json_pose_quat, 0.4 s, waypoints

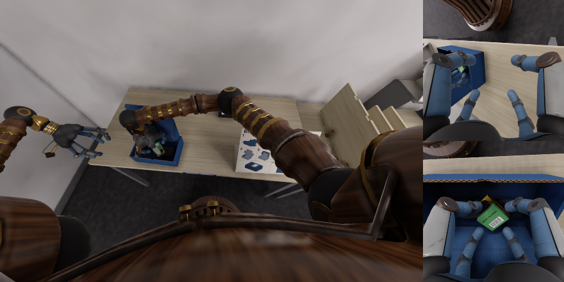R 530 263 68, 7 -2 -100, 87 49 5, 72, tips 0 -46 179, 46 0 179, 0 46 179, -46 0 178. L 531 535 134, -15 -55 -82, -52 75 -41, 104, tips 0 62 179, 62 0 179, 0 -62 179, -63 0 179. Base. Camera 102 -4 810, 49 -8 -87, -15 -99 0
{"right": {"position": [0.530, 0.263, 0.068], "rotation": [0.036, 0.504, 0.863, 0.009], "gripper": 0.072, "thumb": [0.000, -0.046, 0.179], "index": [0.046, 0.000, 0.179], "middle": [0.000, 0.046, 0.179], "ring": [-0.046, 0.000, 0.178]}, "left": {"position": [0.531, 0.535, 0.134], "rotation": [0.151, 0.241, -0.923, 0.261], "gripper": 0.104, "thumb": [0.000, 0.062, 0.179], "index": [0.062, 0.000, 0.179], "middle": [0.000, -0.062, 0.179], "ring": [-0.063, 0.000, 0.179]}, "base": [0.000, 0.000, 0.000]}

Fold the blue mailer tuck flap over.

{"right": {"position": [0.505, 0.268, 0.111], "rotation": [0.069, 0.503, 0.861, 0.019], "thumb": [0.000, -0.045, 0.178], "index": [0.045, 0.000, 0.179]}, "left": {"middle": [0.000, -0.061, 0.179]}}
